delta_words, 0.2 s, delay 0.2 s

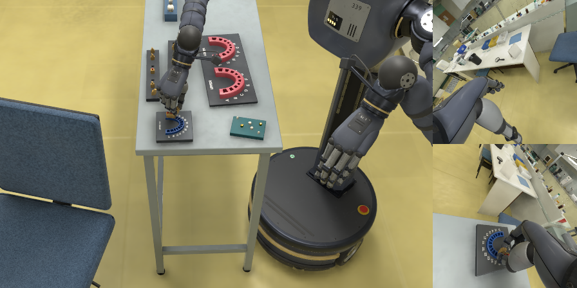R -86 1115 1120, 0 100 1, -47 0 -88, 3, tips 16 33 124, 16 59 125, 7 44 69, -10 41 61, -22 40 55. L 287 844 701, 0 100 0, 73 0 69, 96, tips 15 12 123, 21 -106 124, 4 -106 125, -13 -107 122, -28 -104 102. Base. Camera 1178, 2 75 66, 100 -3 0

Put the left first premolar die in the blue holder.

R down 5 away 1 ccw 1 close 3t500502500i501496499m500500499r500500500l501500500 L right 0 B500500500
